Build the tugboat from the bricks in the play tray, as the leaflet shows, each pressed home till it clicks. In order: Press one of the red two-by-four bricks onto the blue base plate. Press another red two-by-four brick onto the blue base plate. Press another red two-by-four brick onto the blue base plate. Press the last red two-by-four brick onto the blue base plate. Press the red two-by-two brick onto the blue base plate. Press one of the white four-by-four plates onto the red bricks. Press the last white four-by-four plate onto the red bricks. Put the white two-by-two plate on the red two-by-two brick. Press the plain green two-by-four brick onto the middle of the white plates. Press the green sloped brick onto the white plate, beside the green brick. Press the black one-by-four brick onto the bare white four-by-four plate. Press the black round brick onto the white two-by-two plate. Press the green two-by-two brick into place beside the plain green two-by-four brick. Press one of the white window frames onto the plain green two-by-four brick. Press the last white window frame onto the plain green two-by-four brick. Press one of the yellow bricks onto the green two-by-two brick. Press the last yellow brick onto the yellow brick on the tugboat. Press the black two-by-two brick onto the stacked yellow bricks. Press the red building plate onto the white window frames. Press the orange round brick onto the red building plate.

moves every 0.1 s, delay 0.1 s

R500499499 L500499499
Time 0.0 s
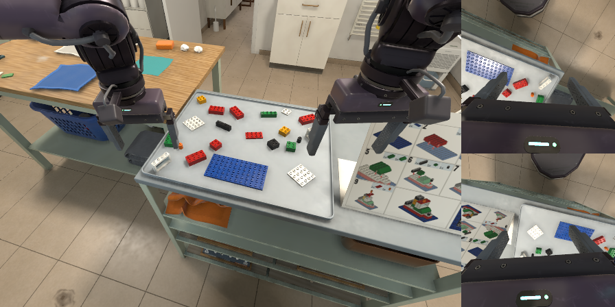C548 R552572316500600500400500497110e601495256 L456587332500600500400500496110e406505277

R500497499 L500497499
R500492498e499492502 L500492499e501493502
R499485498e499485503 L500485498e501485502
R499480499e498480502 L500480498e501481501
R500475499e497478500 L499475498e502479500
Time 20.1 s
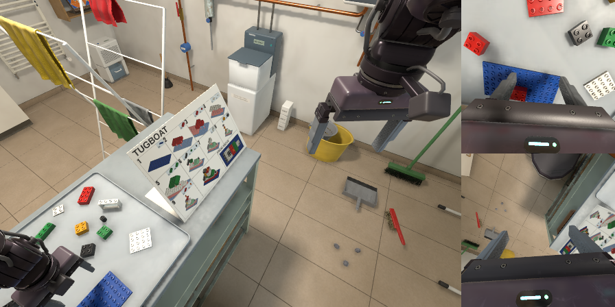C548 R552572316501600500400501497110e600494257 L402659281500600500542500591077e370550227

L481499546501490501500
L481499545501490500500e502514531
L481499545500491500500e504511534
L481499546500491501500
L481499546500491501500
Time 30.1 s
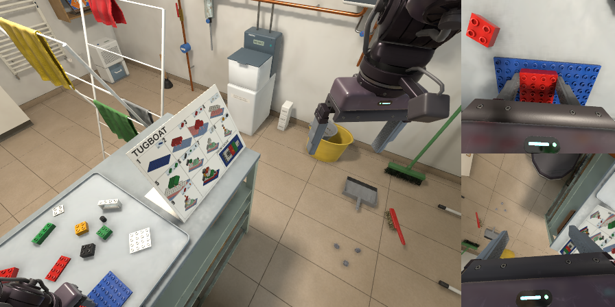C548 R552572316500600500400500497110e600494257 L405671263500600500555500583063e369546225

L500502499
L500501499
hold
hold
hold
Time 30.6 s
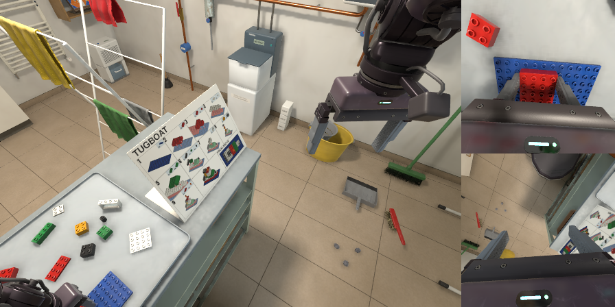C548 R552572316501600500400501497110e600494257 L406670262500600500555500583062e370546224

L500501499500500500515
hold
hold
hold
hold
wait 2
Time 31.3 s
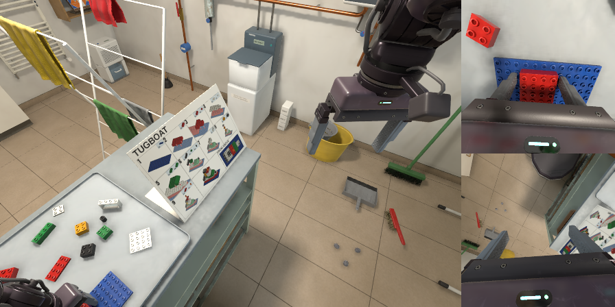C548 R552572316501600500400501497110e600494257 L406671262500600500555500583077e370546224

hold
L501497499
L500493499
L499489500
L492482502500503500500
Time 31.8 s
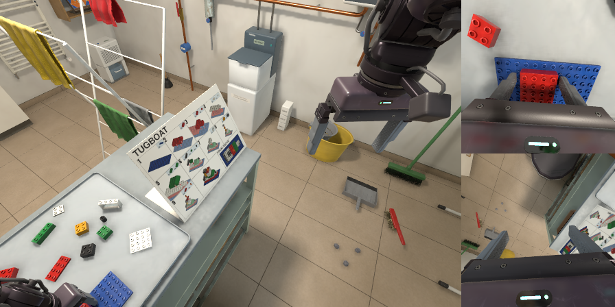C548 R552572316501600500400501497110e601494257 L406669262500600500555500583077e371545223

L481478506500506500500
L468483510500510500500e504491486
L457491514500514500500
L452497516500515500500
L452499516499515500500
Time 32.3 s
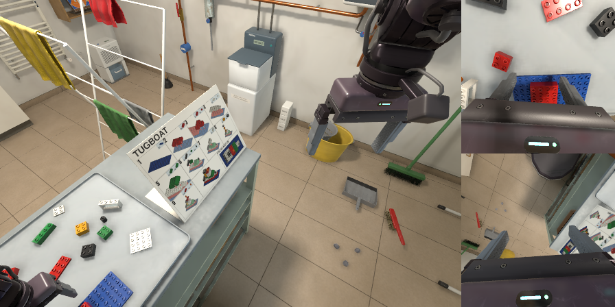C548 R552572316500600500400500497110e600495257 L392662267500600501567500574077e372540217

L452499516500515500500
L452499516500515500500
L453499515500515501500
L454499515501514501500
L455499515500514500500
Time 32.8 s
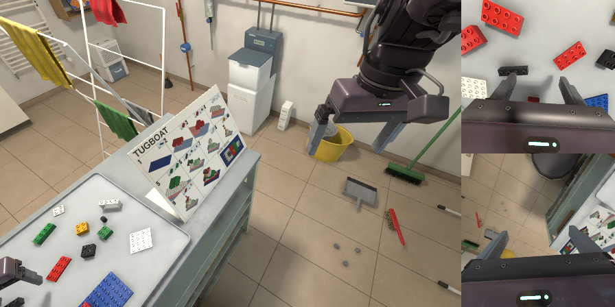C548 R552572316501600500400501497110e601495257 L364661277500600500586500551077e371543221

L458499514500513500500
L465499512500511501500
L474499509500509501500
L483499505500506501500
L490498502501503501500
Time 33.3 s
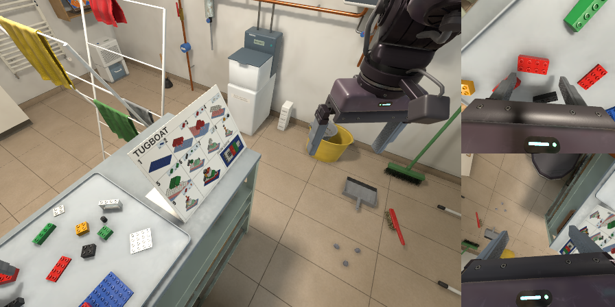C548 R552572316501600500400501497110e601495256 L343662284500600500595500530077e370549228

hold
L500499499500500500500
hold
hold
L501502500500501501500
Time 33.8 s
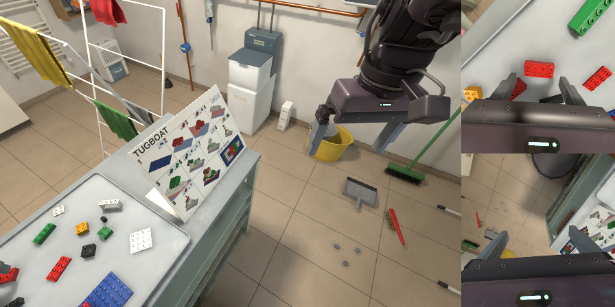C548 R552572316501600500400501497110e601495257 L340661285500600500596500528077e370551230

L501507501
L502513501500502500500
L502517501
L502517501
L501514499
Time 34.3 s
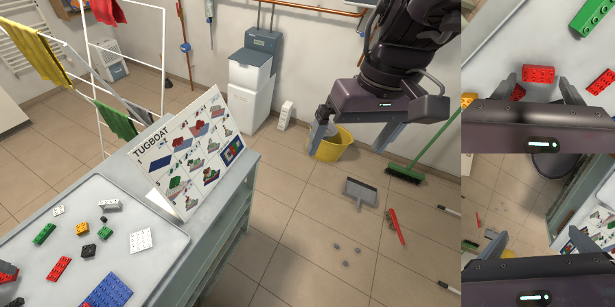C548 R552572316501600500400501497110e601495257 L340667286500600500597500525077e370554232

L501509499
L501505499
hold
hold
L501499499
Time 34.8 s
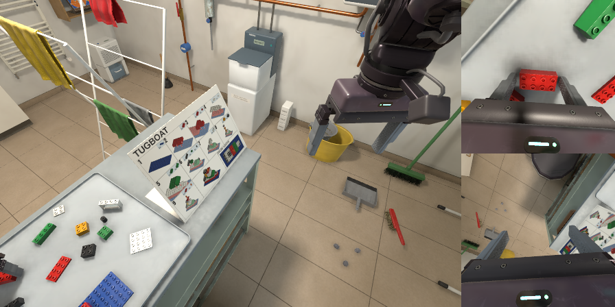C548 R552572316501600500400501497110e601495257 L340672286500600500597500525077e370556234

hold
L501499499500500500460
L501499499500500500460
L501499499500500500460
hold
L501499499500500500460
L501499499500500500490
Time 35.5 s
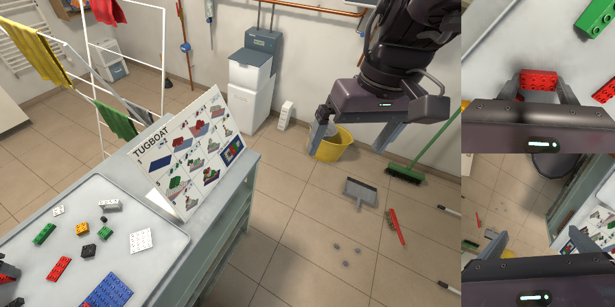C548 R552572316501600500400501497110e601495257 L340673286500600500597500525063e370556235

L501498499500500500490
L501498499500500500490
L501497499
L501493499
L502488499501499501500
L508479495501494501500
L514473491500487500500
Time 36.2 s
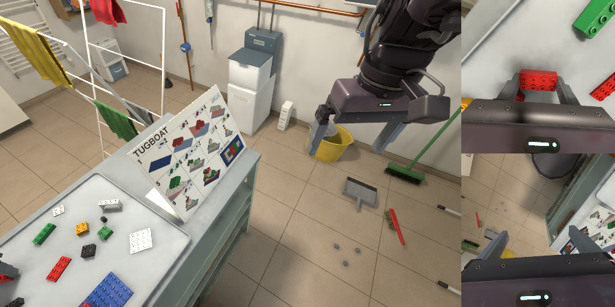C548 R553572316501600500400501497110e601495256 L341670286500600500597500526062e370555233

L522477487500477499500
L529486483500470499500e502487480
L532494481500467500500e503490482
L533498481500467500500
L532500480500467500500
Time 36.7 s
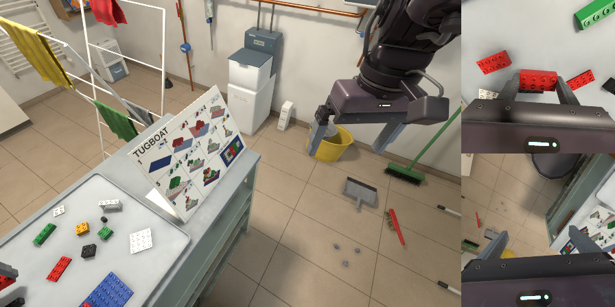C548 R552573316501600500400501497110e601495257 L353661279499600500575500566062e371545222

L532499481500467499500
L532499481500467499500
L532499481500466500500
L532499481500466500500
L532499481500467500500
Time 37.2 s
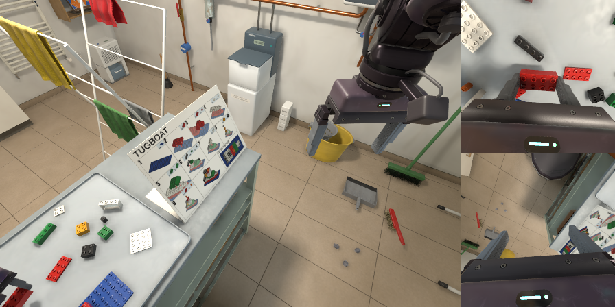C548 R552573316501600500400501497110e601495257 L371661268500600500520500598062e373539214

L532500481500467500500e504497488
L532500481500467500500e504499488
L531499481500467499500
L531499481500468499500
L530499482500469500500
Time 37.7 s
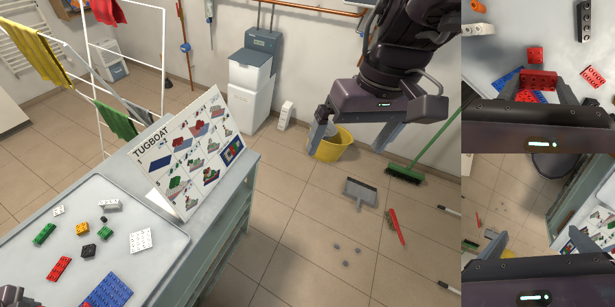C548 R552573316501600500400501497110e601495257 L388661258500600500457500590062e376536208

L527500483500472500500
L522502486500477500500
L517505490500482500500
L511507494500489500500
L505507496500495500500
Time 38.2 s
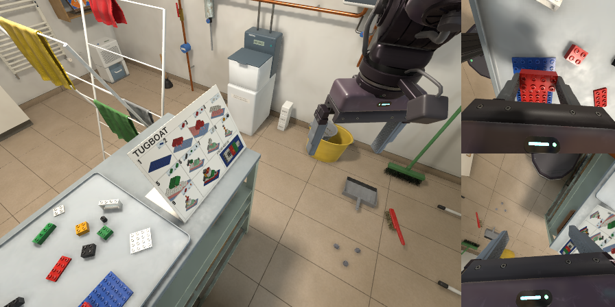C548 R552573316501600500400501497110e601495257 L401662250500600500419500559062e376536207

L502504498
hold
hold
L501505499
L501511499e496509506
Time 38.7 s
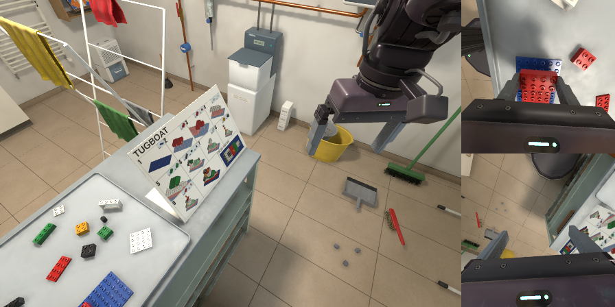C548 R552573316501600500400501497110e601495257 L402664250500600500417500555062e376537208

L500512499
L500510499
L501508498
L502505499
L505502500
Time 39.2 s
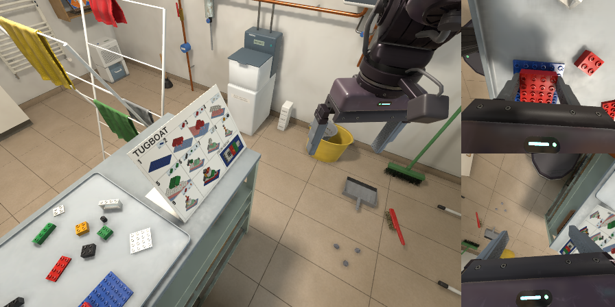C548 R552572316501600500400501497110e601494257 L402670249500600500417500555062e374541212

L506501500
L502501502
L497501503
L499502500
L503503496
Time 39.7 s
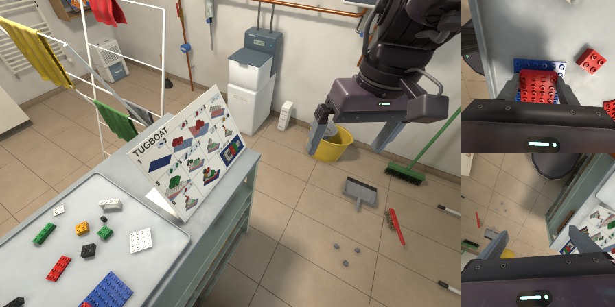C548 R552572316500600500400500497110e600495257 L402670250500600500417500555062e373541213

L503508497
L501513498
L501512499
hold
L501506498
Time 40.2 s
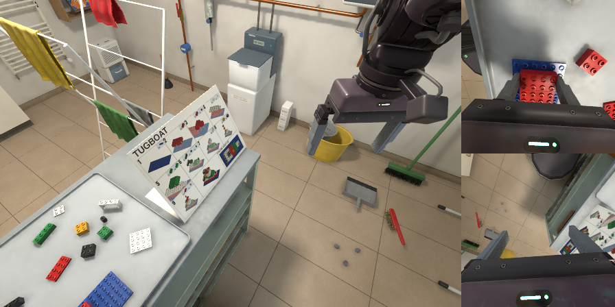C548 R552573316500600500400500497110e600495258 L402671251499600500417499555063e372542214

L501502498
L501501498
hold
hold
hold
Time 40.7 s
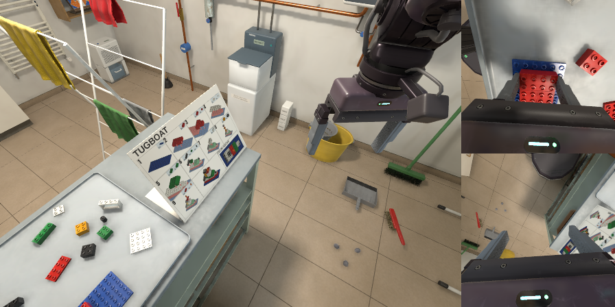C548 R552572316501600500400501497110e601494257 L403671250499600500417499555062e373542213

L501501498500500499515
hold
hold
hold
hold
hold
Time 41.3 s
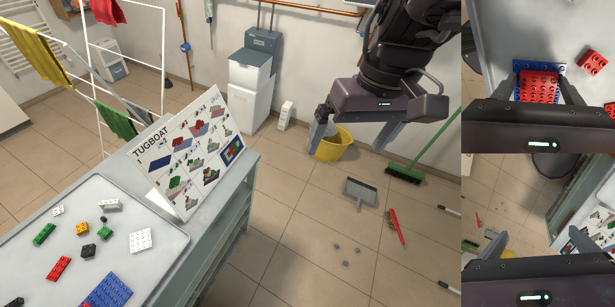C548 R552572316501600500400501497110e601494257 L403671250500600500417500555077e373542214

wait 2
L501498499
L501493499
L500487499
L496479501500503500500
L489474502500507500500e510486480
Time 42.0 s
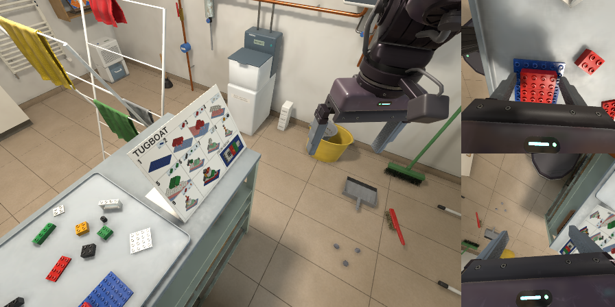C548 R552572316501600500400501497110e601494257 L403669250500600500417500555077e374540211

L472483506500517501500e508492484
L454495510500528501500
L445500513500533500500
L444500513500533500500
L445500512500533500500
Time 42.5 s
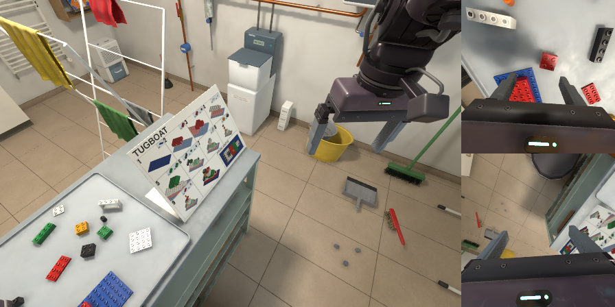C548 R552572316500600500400500497110e600494257 L383661255500600500444500583077e377535206

L446499512500533500500
L446498512500533501500
L447499512500533501500
L449499511500532500500e493513516
L453499511500530500500
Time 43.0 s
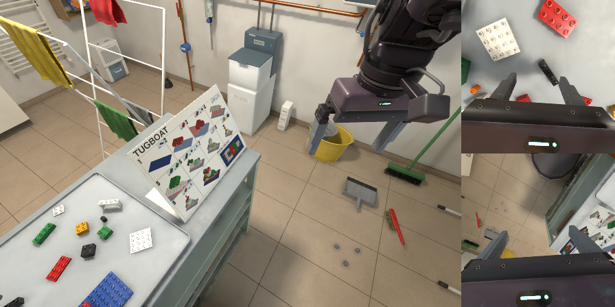C548 R552572316501600500400501497110e601495257 L353661262500600500505500600077e374537215

L461499509501525501500
L470499506501519501500
L480498504500513501500
L489499501500507501500
L495499500500503501500
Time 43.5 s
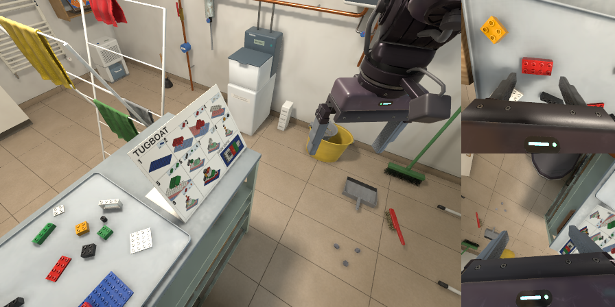C548 R553572316501600500400501497110e601495257 L333661266500600500546500589077e371543222

L500499500500501500500
hold
hold
L500503499500499500500
L500507499500498500500
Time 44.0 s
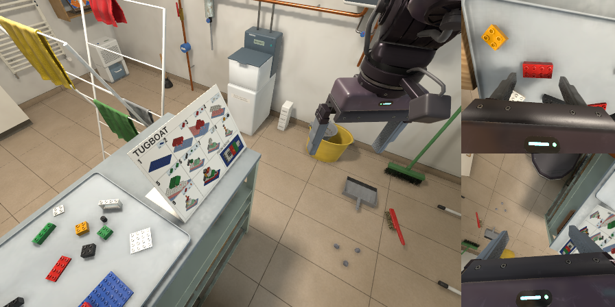C548 R553572316501600500400501497110e601494257 L331661267500600500549500587077e371544223

L500513499500498501500
L500517499500498501500
L500517499
L501514499
L501509499
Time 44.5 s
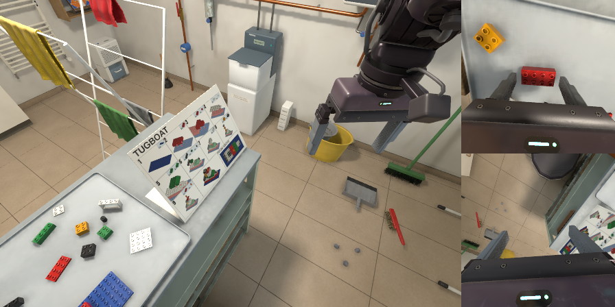C548 R552572316501600500400501497110e601494257 L331669267500600500546500589077e370548227

L501505499
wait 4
L501499499500500500460
L501499499500500500460
L501499499500500500460
hold
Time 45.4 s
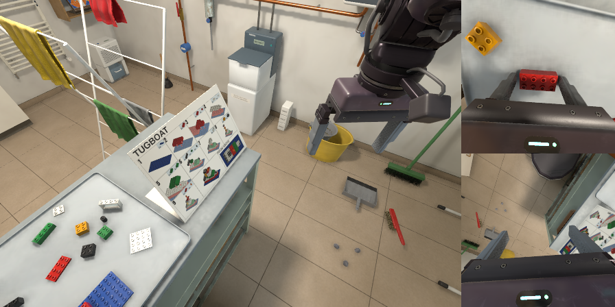C548 R553572316501600500400501497110e601494257 L331672267500600500546500589077e370550228

hold
L501499499500500500460
L501499499500500500490
L501499500500500500490
L501499500500500500490
L501498499
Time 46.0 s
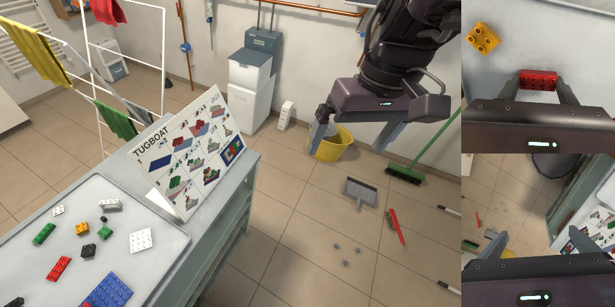C548 R553572316501600500400501497110e601494257 L331672267500600500546500589063e370550228

L501497499
L501493499
L503487499501499500500
L512479500501495500500
L524473500500489500500
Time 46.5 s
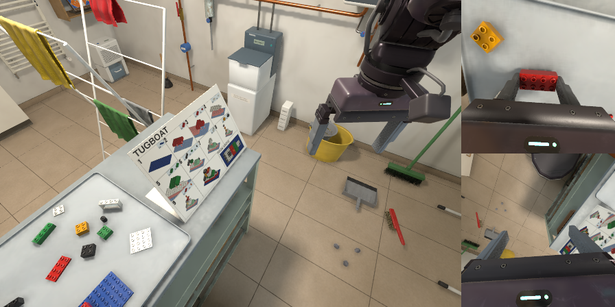C548 R553572316501600500400501497110e601494256 L332668267500600500544500590063e370548226

L538478500500482500500
L550487501500476500500
L556494502500474500500e504494484
L556498502500473499500
L556500501500473499500
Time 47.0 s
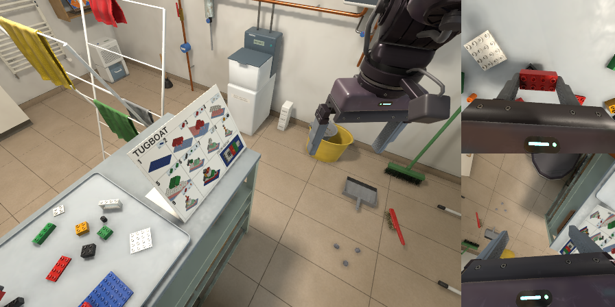C548 R552572316501600500400501497110e601495257 L356660268499600501505499600063e373540216

L556500500500473499500
L557499502500472500500
L557499502500472500500
L556499501500473500500
L555500501500473499500
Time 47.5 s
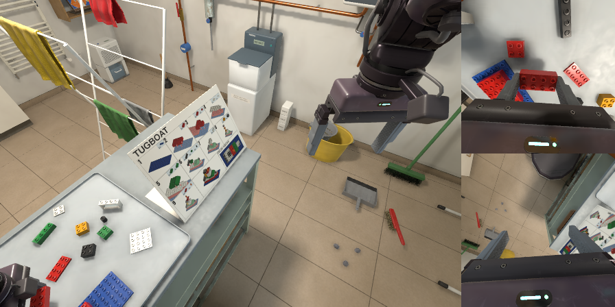C548 R552572316501600500400501497110e601495257 L387661269499600500454499589063e373540215

L553500501500474499500
L549500501500477500500
L541502501500481500500
L531505500500485499500
L519506500500491499500
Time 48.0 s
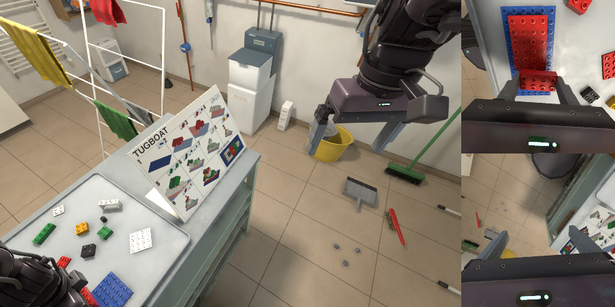C548 R552572316501600500400501497110e601494257 L413662270500600500421500561063e370548225

L508507499500496500500
hold
L501501499
hold
hold
L500505499
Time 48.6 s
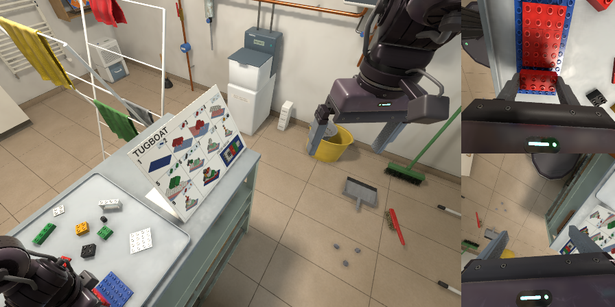C548 R552572316501600500400501497110e601495257 L416664270500600500417500556062e370552230

L500511499
L501512500
L500510500
L500507499
L501505498
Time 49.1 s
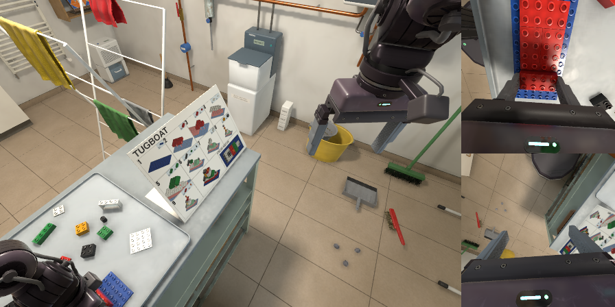C548 R552572316501600500400501497110e601495257 L416669271500600500417500556062e370555232

L498502498
L496501497
L499501495
L504501495
L502502498
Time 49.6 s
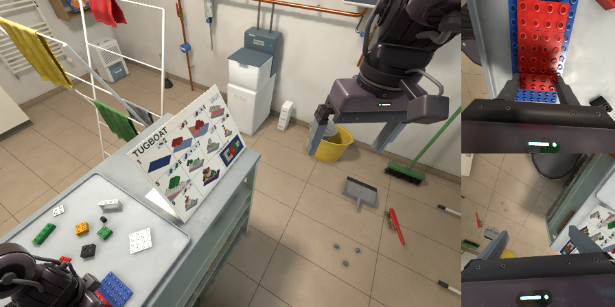C548 R552573316500600500400500497110e600495257 L415670270500600500417500556062e369554231

L498503502
L499508502
L500513500
L500513500
hold
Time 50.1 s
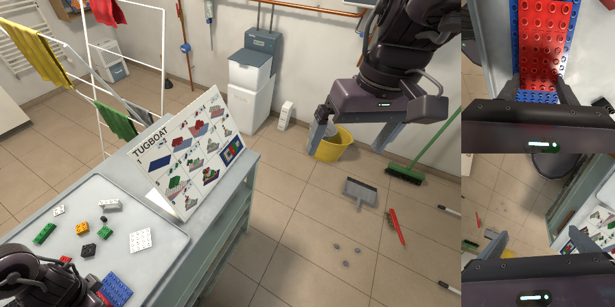C548 R552573316500600500400500497110e600495258 L415671271500600500417500556063e369555233

L500506500
L500502500
hold
L500501500
hold
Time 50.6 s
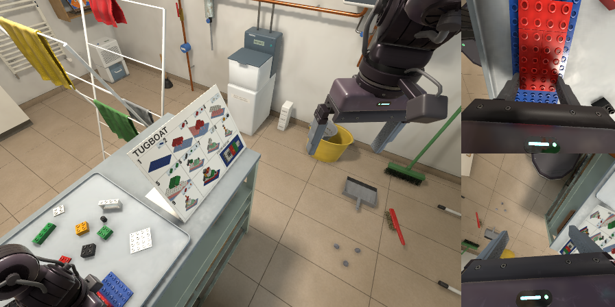C548 R552572316501600500400501497110e600494257 L416671270500600500417500556062e369555233

hold
L500501500500500500513
hold
hold
hold
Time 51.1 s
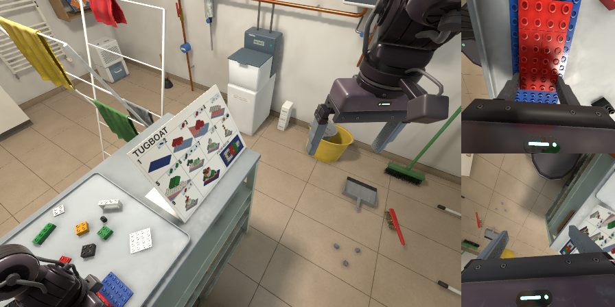C548 R552572316501600500400501497110e601494257 L416671270500600500417499556069e369555233

hold
hold
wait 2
L501498499
L501494499
L500489499
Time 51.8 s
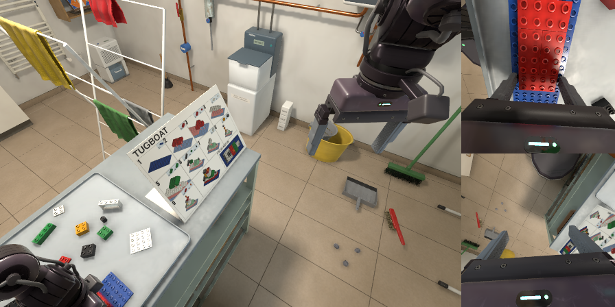C548 R552572316501600500400501497110e601495257 L416671270500600500417500556075e370555232

L500479498
L497473497500501500500
L480481490500507500500e502482473
L463494483500514500500e506476466
L456500480500516500500e508475469
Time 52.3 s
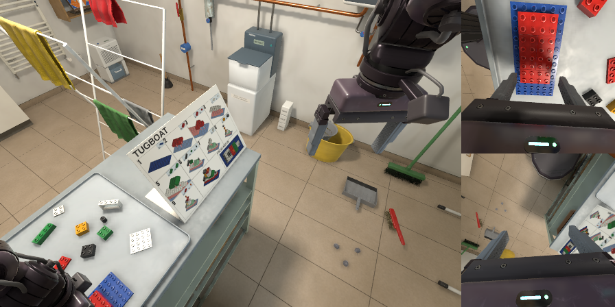C548 R552573316500600500400500497110e601495257 L411662268500600500420500560075e370548223

L455500478500516500500e510477473
L458499481500515500500
L462499482500514500500
L469499486500512500500
L476500488500510500500
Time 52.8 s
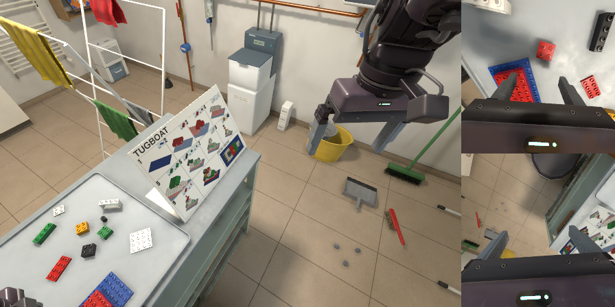C548 R552572316501600500400501497110e601495257 L388662258500600500441500581075e375536210

L484500492500506500500
L491499495501503501500
L497499497
L501499498500501500500
L501499499
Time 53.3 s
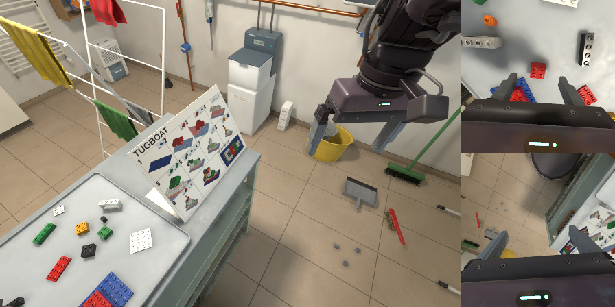C548 R552572316501600500400501497110e601495257 L379662254500600501450499587075e377532208

hold
L501500500500500500470
L501503499
L501507499500501500500
L501513498500502500500
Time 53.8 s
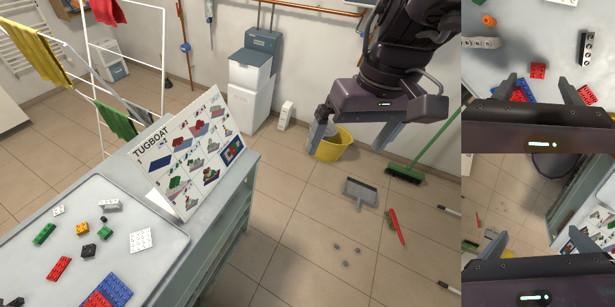C548 R552572316501600500400501497110e601495257 L379662254500600500451500587073e376533208

L501518498
L501517500
L500514499
L501509499
L501505499
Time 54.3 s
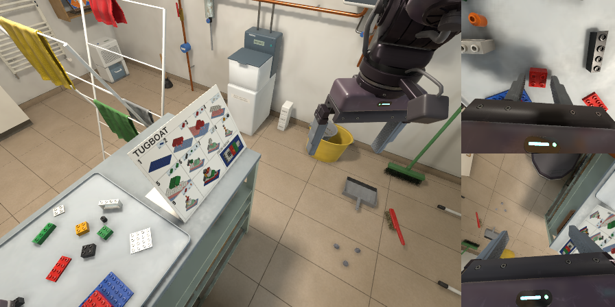C548 R552572316501600500400501497110e601495257 L379671254500600500452500588045e374538214

hold
hold
L501499499
hold
L501499499500501500460
L501499499500501500460
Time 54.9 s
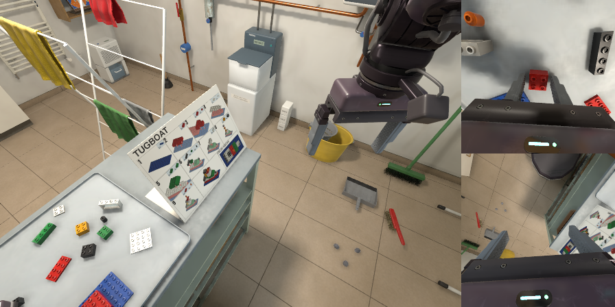C548 R552572316501600500400501497110e601495257 L379673254500600500452500588045e373539215

L501499499500500500460
L501499499500500500460
hold
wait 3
L501498500
L501493500
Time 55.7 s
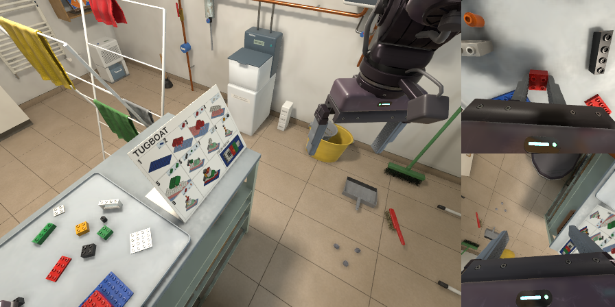C548 R552572316501600500400501497110e601495257 L379672254500600500453500588030e373539215

L503487500500499501500
L511479504500496501500e505494486
L520474509500493500500e505496487
L532479516500490500500
L542487522500487500500
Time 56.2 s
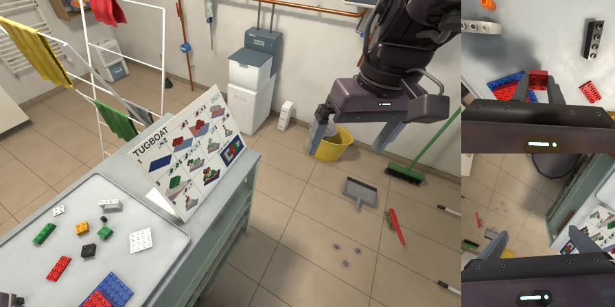C548 R552572316501600500400501497110e601495257 L386663257500600500446500584030e375536210

L546494526500485500500
L547499526500484500500
L546500524500485500500
L543500522500486500500
L536502518500488500500
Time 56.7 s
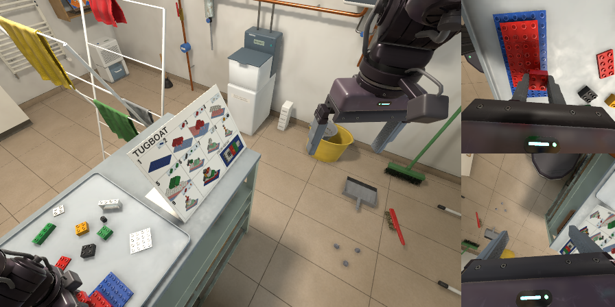C548 R552572316501600500400501497110e601494257 L411661271500600500425500566030e370547223

L528504513500491500500
L517507508501495500500
L507508503501498500500
L502504499500499499500
hold
